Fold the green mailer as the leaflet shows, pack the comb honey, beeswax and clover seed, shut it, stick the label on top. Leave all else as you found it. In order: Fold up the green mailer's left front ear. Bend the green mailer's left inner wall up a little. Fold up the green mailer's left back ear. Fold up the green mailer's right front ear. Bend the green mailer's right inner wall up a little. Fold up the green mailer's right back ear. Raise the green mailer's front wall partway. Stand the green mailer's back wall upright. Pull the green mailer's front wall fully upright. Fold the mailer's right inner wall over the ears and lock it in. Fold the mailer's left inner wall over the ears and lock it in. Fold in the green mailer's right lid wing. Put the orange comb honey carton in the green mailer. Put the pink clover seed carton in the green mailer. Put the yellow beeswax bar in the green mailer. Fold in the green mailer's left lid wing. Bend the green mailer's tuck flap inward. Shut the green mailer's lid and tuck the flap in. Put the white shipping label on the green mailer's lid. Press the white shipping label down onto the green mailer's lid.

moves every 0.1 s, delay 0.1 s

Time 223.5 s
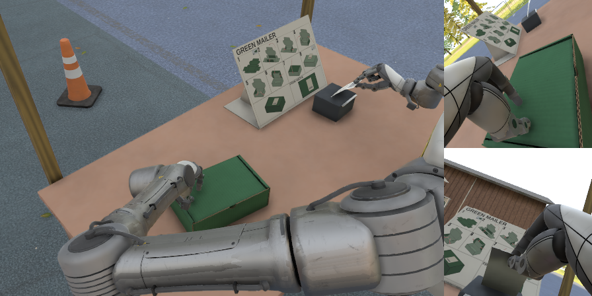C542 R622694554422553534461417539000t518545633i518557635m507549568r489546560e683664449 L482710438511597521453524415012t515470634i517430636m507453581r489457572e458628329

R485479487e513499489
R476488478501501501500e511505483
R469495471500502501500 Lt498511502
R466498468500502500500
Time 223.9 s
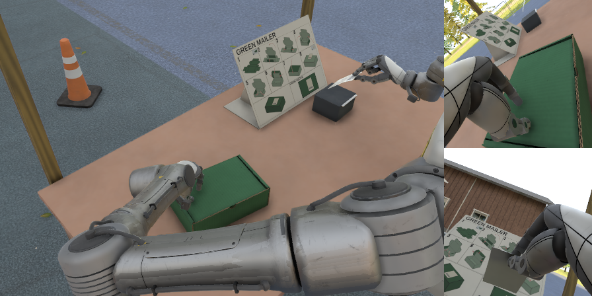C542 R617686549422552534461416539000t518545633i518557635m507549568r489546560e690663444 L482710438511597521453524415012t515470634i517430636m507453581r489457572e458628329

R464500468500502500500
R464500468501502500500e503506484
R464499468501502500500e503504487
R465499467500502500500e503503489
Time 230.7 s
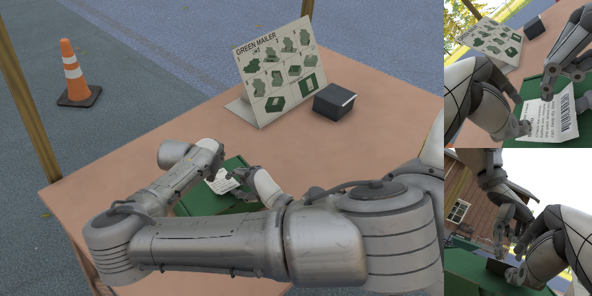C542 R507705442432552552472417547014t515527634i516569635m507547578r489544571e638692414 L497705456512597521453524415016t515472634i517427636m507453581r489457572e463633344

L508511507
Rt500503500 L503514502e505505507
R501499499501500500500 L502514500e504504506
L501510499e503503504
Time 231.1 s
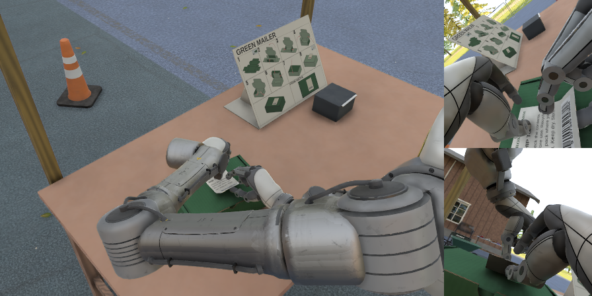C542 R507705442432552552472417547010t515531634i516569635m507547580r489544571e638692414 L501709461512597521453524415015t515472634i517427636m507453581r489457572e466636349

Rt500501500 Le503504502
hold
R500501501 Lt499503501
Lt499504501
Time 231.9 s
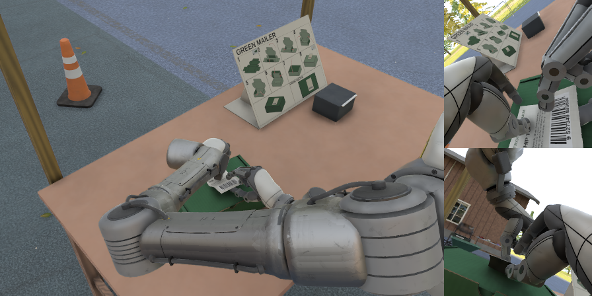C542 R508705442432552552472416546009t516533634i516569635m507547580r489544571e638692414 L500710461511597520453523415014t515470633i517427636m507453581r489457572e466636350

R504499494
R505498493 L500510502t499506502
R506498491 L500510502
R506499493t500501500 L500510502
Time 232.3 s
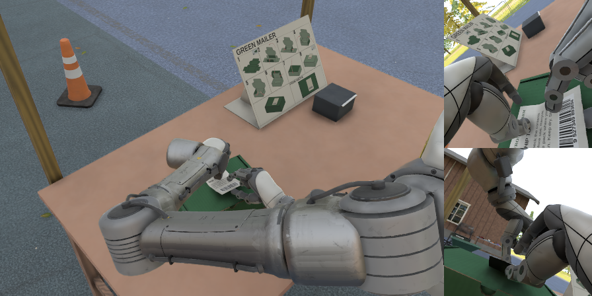C542 R509705440432552552472416546010t515531635i516569635m507547580r489544571e639692413 L500710461512597520453523415014t515470633i517427636m507453581r489457572e466636350

R504500495 Lt499507502
R503500496
R502500498 Lt499507502
Lt499508502
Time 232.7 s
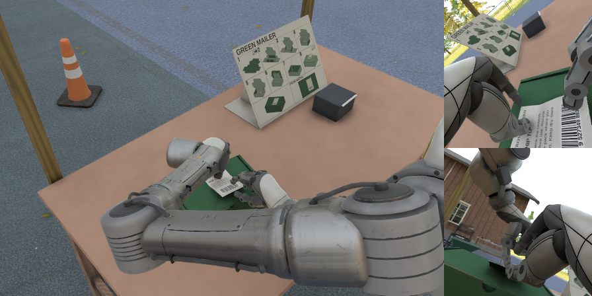C542 R511704437432552552472416546009t516532634i516569635m507547580r489544571e641692411 L500710461512597520453523415014t515470634i517427636m507453581r489457572e466636351

hold
Lt498509502
R501499500
R506495493500501500500
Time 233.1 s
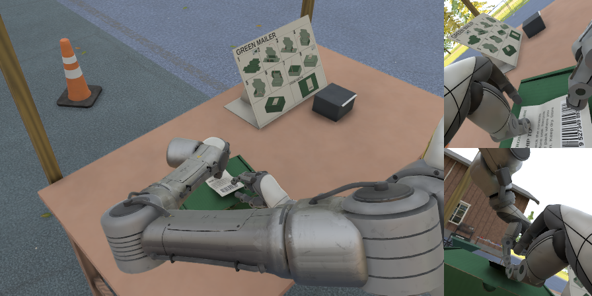C542 R511704436432552552472416546009t516532634i516569635m507547580r489544571e641692411 L500710461512597520453523415014t515470634i517427636m507453581r489457572e466636351

R511491484t500498500i500502501 Lt498511502i500498500
R513485479t499494500i500505501e511501489 L501509500t498512502
R514480478t499491500i500508500e512501490 L501506499
R514476477t499490500i500510500e512500488 L502504498t498513502
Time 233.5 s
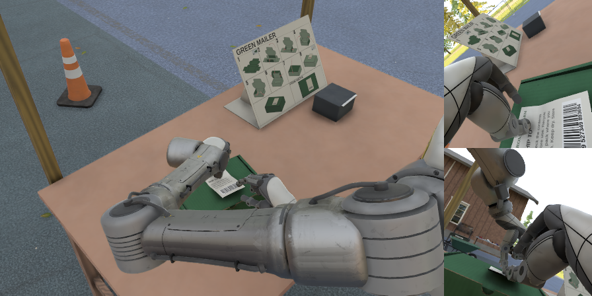C542 R515699430433552553472416547014t515529635i516572636m507547580r489544571e644692407 L500709462511597520453523415016t515471634i517426636m507453581r489457572e466636351

R514475477t499491500i500510500 L502500497i499499500
R510483484i500507500 L502493497t498512501
R505493493 L503486494
L510486485t500500499
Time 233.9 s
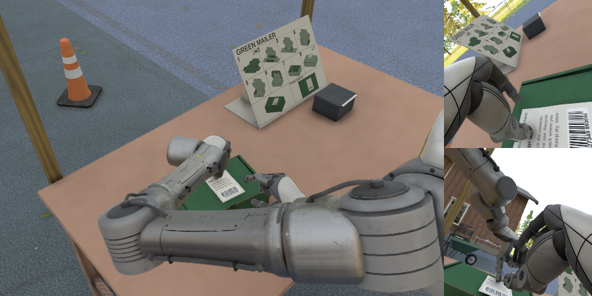C542 R520692422433552553472416547030t513519634i516583636m507547580r489544571e649692402 L501708461512597521453524415027t513482636i516425636m507453581r489457572e466636350

L516493474t501493499
L520499469t502491499
L518502471
L513506480
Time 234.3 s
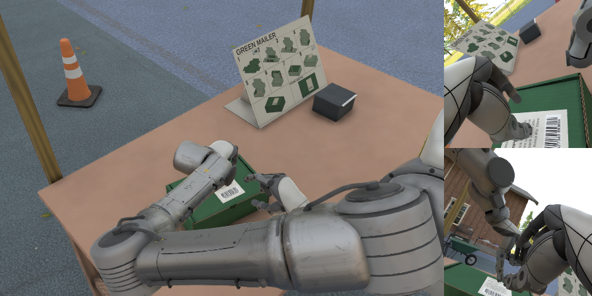C542 R520692422433552553472416547031t513519635i516584636m507547580r489544571e649692402 L507705451512597521453524415021t514476635i516425636m507453581r489457572e465639340

L508512489
L505515496
L502515499
L501509499
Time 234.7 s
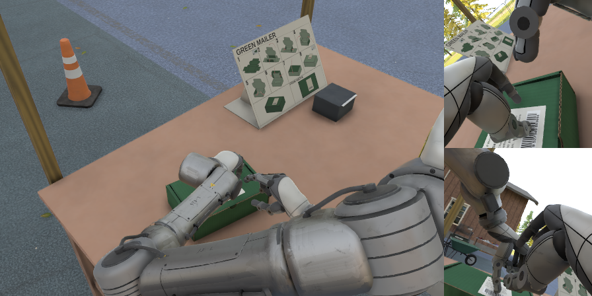C542 R520692422433552553472416547031t513519635i516584636m507547580r489544571e649692402 L509710447512597521453525415019t515474634i516425636m507453581r489457572e466644335

L501508499
hold
hold
Lt500503500
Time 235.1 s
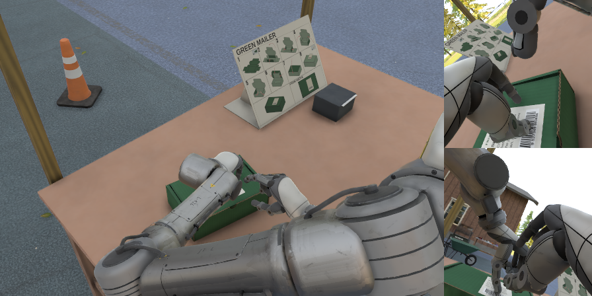C542 R520692422433552553472416547031t513519635i516584636m507547580r489544571e649692402 L509710447511597521453524415017t515472634i516425636m507453581r489457572e467644335

hold
Lt499504501
hold
Lt499506501i500498500
L502504500t499507501
L502502501
L502500501t499507501
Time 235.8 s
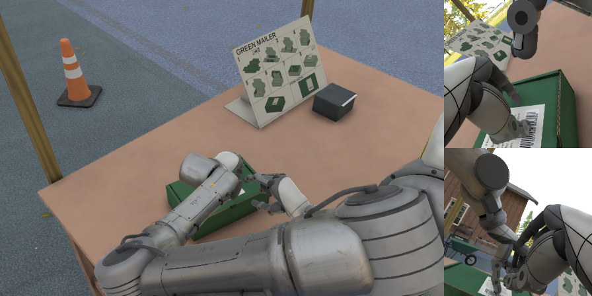C542 R520692422433552553472416547031t513519635i516584636m507547580r489544571e649692402 L509710447511597521453524415018t515473633i516424636m507453581r489457572e467644335

L501497500t499507501
L501490499t499506501
R501499499 L500480499t499505501i500498500
L497470496500499501500t500502500i500495500
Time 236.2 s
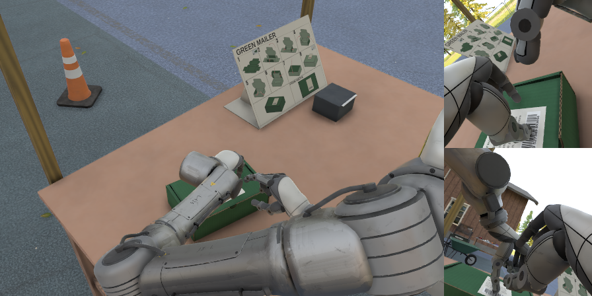C542 R520692422433552553472416547031t513519635i516584636m507547580r489544571e649692402 L509708447512597521453524415026t514480635i516423636m507453581r489457572e466644335

L491465490499498501500t500504499i500491500
L478473478498496502500t499505499i500490500
L467485468497494502500
L461493462497493503500
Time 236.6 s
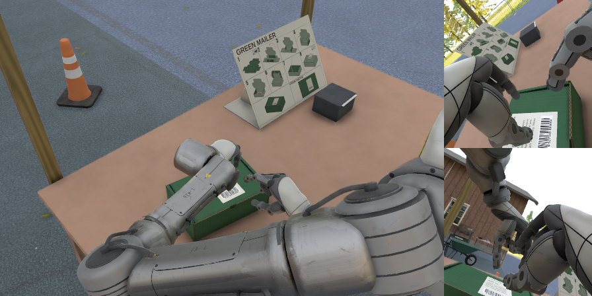C542 R520692422433552553472416547031t513519635i516584636m507547580r489544571e649692402 L505696443509597520455522413034t513484634i516415636m506453581r489457572e462637329

L461494461497493503500
L461495462497493503500
L461494463496493503500
L461495463496493503500e494472467
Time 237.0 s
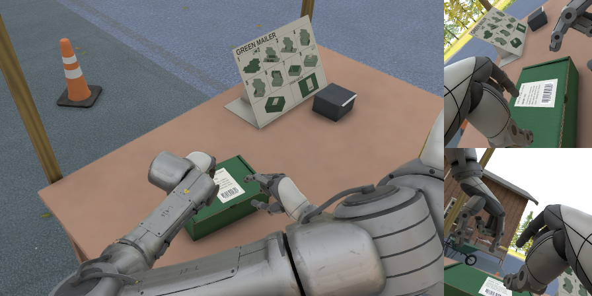C542 R519692422433552553472416547031t513519635i516584636m507547580r489544571e649692402 L488694427504598517464517409038t513486634i516411636m506453581r489457572e458630313

L461494463496493504500
L461494462496493504500
L464494465497493503500
L478497478498496502500
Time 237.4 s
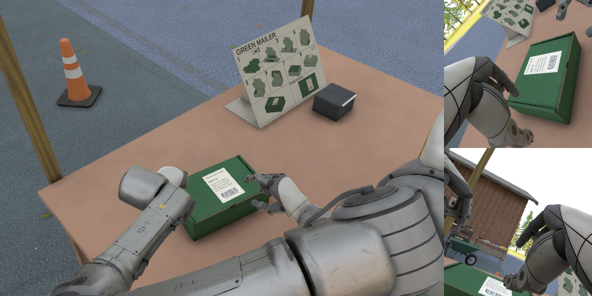C542 R519692422433552553472416547031t513519634i516584636m507547580r489544571e649693402 L471692411497599512472511404038t513486634i516411636m506453581r489457572e457618298

L493499492
hold
L502499501
hold
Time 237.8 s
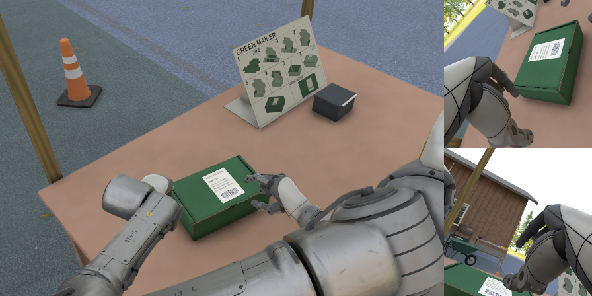C542 R519692422433552553472416547031t513519635i516584636m507547580r489544571e649693402 L464691406495599510476509403038t512487634i516411636m506453581r489457572e457615294

hold
hold
hold
hold
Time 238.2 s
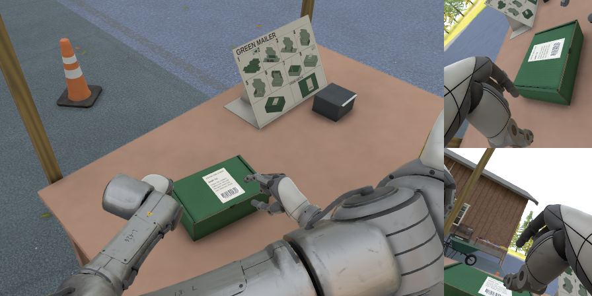C542 R519692422433552553472416547031t513519634i516584636m507547580r489544571e649693402 L464691405495599510476509403038t512487634i516411636m506453581r489457572e457614294

hold
hold
hold
hold
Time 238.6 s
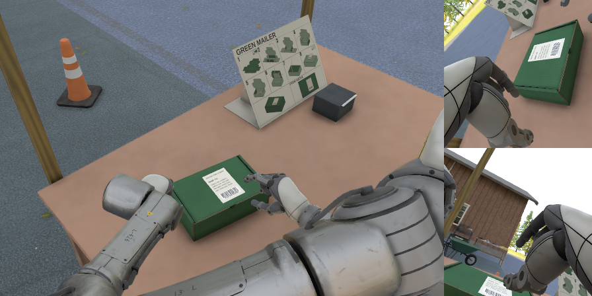C542 R519692422433552553472416547031t513519635i516584636m507547580r489544571e649693402 L464691406495599510476509403038t512487634i516411636m506453581r489457572e457615294

hold
hold
hold
hold
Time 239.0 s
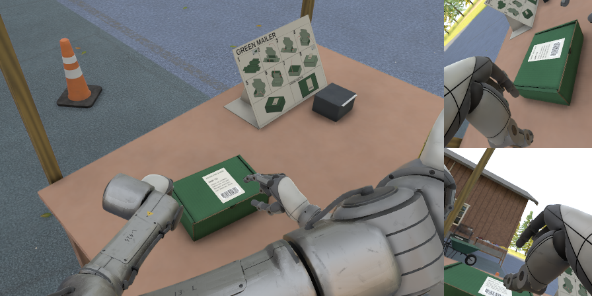C542 R519692422433552553472416547031t513519635i516584636m507547580r489544571e649693402 L464691406495599510476509403038t512487634i516411636m506453581r489457572e457615294

done
